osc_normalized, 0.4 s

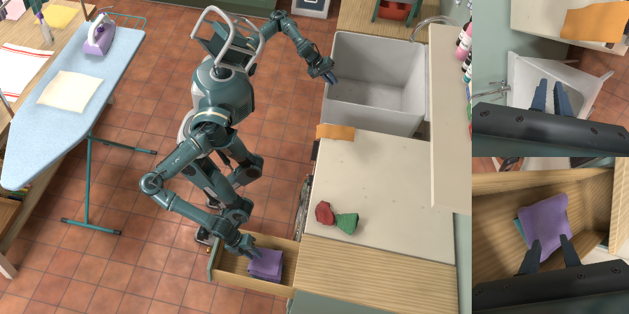R 294 -553 806, 63 -1 -78, 78 1 63, 34. L 475 252 1029, 70 -3 -72, -72 2 -70, 14. Base. Camera 399 -1351 2458, -14 60 -79, 97 23 0

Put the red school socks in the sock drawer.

[-0.060, 0.010, 0.165, -0.003, 0.127, -0.005, 0.38, 0.000, 0.000, 0.000, 0.000, 0.000, 0.000, 0.75, 0.000, 0.000, 0.000]
